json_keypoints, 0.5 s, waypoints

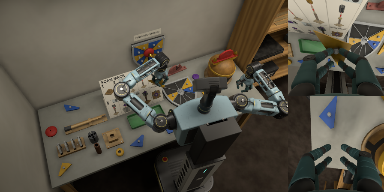R 273 -462 134, 0 0 -100, 96 27 0, 22, tips 19 -19 131, 19 19 131, -19 18 131, -19 -19 131. L 404 119 254, -1 1 -100, 23 -97 -1, 11, tips 19 14 131, 19 -14 131, -19 -13 131, -19 13 131. Base. Camera -486 485 1515, 54 -15 -83, -28 -96 0
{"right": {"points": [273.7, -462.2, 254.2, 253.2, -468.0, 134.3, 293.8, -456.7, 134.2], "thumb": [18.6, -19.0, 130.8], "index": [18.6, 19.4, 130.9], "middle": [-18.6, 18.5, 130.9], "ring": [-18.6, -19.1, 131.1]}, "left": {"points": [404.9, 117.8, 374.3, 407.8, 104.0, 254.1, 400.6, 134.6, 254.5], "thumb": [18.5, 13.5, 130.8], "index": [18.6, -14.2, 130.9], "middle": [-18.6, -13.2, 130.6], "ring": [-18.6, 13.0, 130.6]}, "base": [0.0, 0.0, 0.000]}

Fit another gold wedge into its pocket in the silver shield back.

{"right": {"points": [273.4, -462.3, 254.2, 253.1, -468.0, 134.1, 293.9, -456.4, 134.2], "thumb": [18.5, -18.1, 130.9], "index": [18.6, 19.7, 131.0], "middle": [-18.6, 18.6, 131.0], "ring": [-18.6, -18.5, 131.4]}, "left": {"points": [446.3, -46.2, 362.3, 448.0, -56.3, 242.3, 443.9, -36.8, 242.2], "thumb": [18.5, 12.7, 130.9], "index": [18.6, -11.5, 130.1], "middle": [-18.6, -13.7, 130.7], "ring": [-18.6, 13.6, 130.6]}, "base": [0.0, 0.1, 0.000]}
